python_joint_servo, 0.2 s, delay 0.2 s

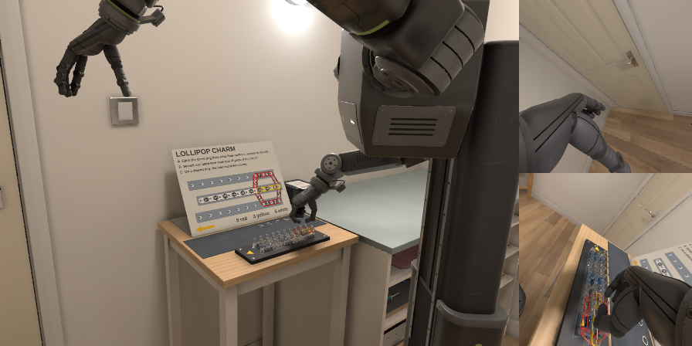R joints -58 14 31 123 62 -45 -47, 181 -362 62, 0 0 -100, 97 26 0, 5, tips 14 27 90, 15 53 92, 6 36 63, -8 34 56, -18 33 50. L joints 123 28 -112 98 83 -67 72, 569 71 461, 0 0 -100, -100 0 0, 81, tips 13 10 103, 18 -89 104, 3 -89 105, -11 -90 102, -24 -88 86. Torso joints 859. Base. Camera 238 682 466, 7 -97 -23, -100 -8 1
right.servo_j([-1.007, 0.244, 0.548, 2.138, 1.086, -0.793, -0.828])
right.gripper.move(0.005)
right.move_thumb(0.014, 0.027, 0.090)
right.move_index(0.015, 0.053, 0.092)
right.move_middle(0.006, 0.036, 0.063)
right.move_ring(-0.008, 0.034, 0.056)
right.move_little(-0.018, 0.033, 0.050)
left.servo_j([2.153, 0.484, -1.957, 1.711, 1.449, -1.169, 1.262])
left.gripper.move(0.081)
left.move_thumb(0.013, 0.010, 0.103)
left.move_index(0.018, -0.089, 0.104)
left.move_middle(0.003, -0.089, 0.105)
left.move_ring(-0.011, -0.090, 0.102)
left.move_little(-0.024, -0.088, 0.086)
torso.move(0.859)
base.move(0.000, 0.000, 0.000)

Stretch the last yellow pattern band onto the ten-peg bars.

right.servo_j([-0.991, 0.246, 0.585, 2.141, 1.150, -0.868, -0.927])
right.move_index(0.014, 0.052, 0.092)
left.servo_j([2.154, 0.485, -1.957, 1.712, 1.450, -1.170, 1.263])
